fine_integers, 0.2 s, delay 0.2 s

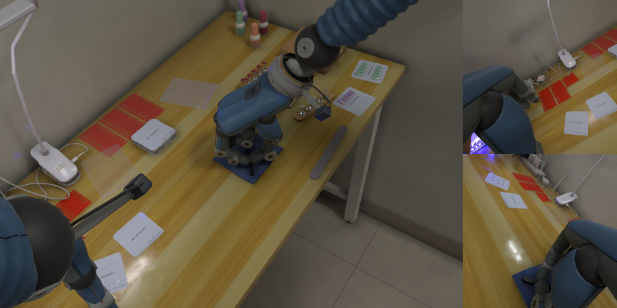R 744 -402 15, -1 0 -100, 82 57 -1, 0, tips 29 62 176, 33 84 179, 11 70 112, -19 65 100. L 750 41 198, 0 0 -100, -100 0 0, 154, tips 26 17 196, 37 -167 199, 7 -168 200, -22 -169 194. Camera 344 89 776, 44 -48 -76, -80 -59 -10
74387,-40230,1503,-14599,-27753,49,0,2902,6176,17622,3350,8436,17913,1137,6974,11218,-1851,6542,9983,74974,4114,19848,22194,-22226,-29,15360,2643,1728,19639,3710,-16702,19851,709,-16765,19956,-2208,-16855,19366

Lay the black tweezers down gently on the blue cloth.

74403,-40184,1067,-14592,-27794,79,0,2925,6404,17511,3394,8114,17736,1128,6989,11225,-1850,6540,9995,74971,4119,19852,22197,-22222,-35,15360,2643,1728,19639,3710,-16702,19851,709,-16765,19956,-2208,-16855,19366
